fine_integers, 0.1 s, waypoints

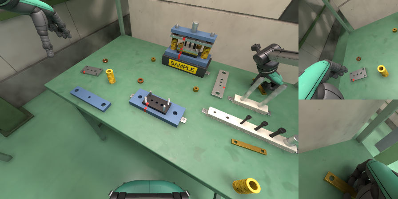R 577 -556 -5, 0 -1 -100, -8 -100 0, 6, tips 17 31 106, 18 60 107, 7 44 72, -10 41 64, -22 39 58. L 518 283 261, -1 0 -100, -100 0 1, 96, tips 15 12 123, 21 -106 124, 4 -106 125, -13 -107 122, -28 -104 102. Base. Head 0 44. Camera 138 1 459, 62 0 -79, 0 -100 0
57685,-55588,-500,31340,-1254,36,616,1733,3106,10590,1822,6046,10690,655,4398,7219,-985,4061,6420,-2163,3943,5771,51820,28306,26065,22150,-22162,-59,9600,1507,1198,12309,2111,-10565,12424,396,-10619,12530,-1255,-10691,12154,-2815,-10438,10221,0,0,0,12,7713

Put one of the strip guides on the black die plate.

57687,-55559,-438,31387,-1303,40,0,1813,3808,10305,1910,5346,10424,655,4395,6934,-985,4059,6135,-2100,3938,5655,51869,28243,26152,22214,-22213,-3,9600,1504,1197,12309,2112,-10565,12424,394,-10619,12530,-1257,-10691,12154,-2816,-10438,10222,-27,24,7,-32,7713
